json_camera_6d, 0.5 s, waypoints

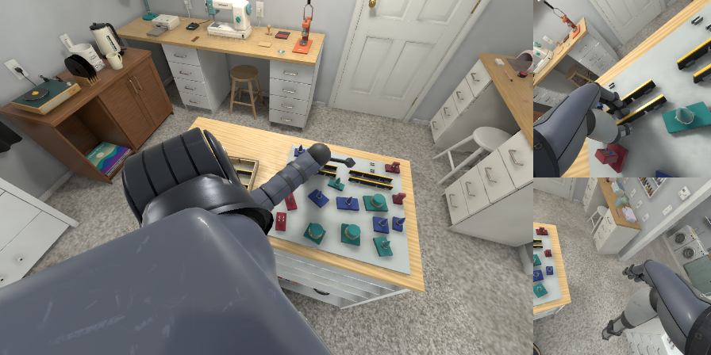R 447 109 215, 0 58 81, 88 -38 28, 96, tips 15 -12 123, 21 106 124, 4 106 125, -13 107 122, -28 104 102. L 203 -33 864, 0 59 81, -28 78 -57, 13, tips 15 -32 124, 23 -60 125, 7 -61 125, -10 -40 66, -21 -39 59. Base. Head 62 54. Camera 1574, 0 -58 -81
{"right": {"position": [0.447, 0.109, 0.215], "rotation": [-0.472, -0.715, 0.515, 0.881, -0.383, 0.276], "gripper": 0.096, "thumb": [0.015, -0.012, 0.123], "index": [0.021, 0.106, 0.124], "middle": [0.004, 0.106, 0.125], "ring": [-0.013, 0.107, 0.122], "little": [-0.028, 0.104, 0.102]}, "left": {"position": [0.203, -0.033, 0.864], "rotation": [0.961, 0.222, -0.163, -0.275, 0.778, -0.565], "gripper": 0.013, "thumb": [0.015, -0.032, 0.124], "index": [0.023, -0.060, 0.125], "middle": [0.007, -0.061, 0.125], "ring": [-0.010, -0.040, 0.066], "little": [-0.021, -0.039, 0.059]}, "base": [0.000, 0.000, 0.000], "head": [1.078, 0.947]}

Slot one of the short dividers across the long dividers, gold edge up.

{"right": {"position": [0.447, 0.109, 0.215], "rotation": [-0.473, -0.715, 0.515, 0.881, -0.384, 0.276], "gripper": 0.096, "thumb": [0.015, -0.012, 0.123], "index": [0.021, 0.106, 0.124], "middle": [0.004, 0.106, 0.125], "ring": [-0.013, 0.107, 0.122], "little": [-0.028, 0.104, 0.102]}, "left": {"position": [0.203, -0.033, 0.864], "rotation": [0.959, 0.229, -0.168, -0.284, 0.776, -0.564], "gripper": 0.005, "thumb": [0.015, -0.037, 0.124], "index": [0.023, -0.056, 0.125], "middle": [0.007, -0.057, 0.125], "ring": [-0.010, -0.040, 0.066], "little": [-0.021, -0.039, 0.058]}, "base": [0.000, 0.000, 0.000], "head": [1.077, 0.946]}
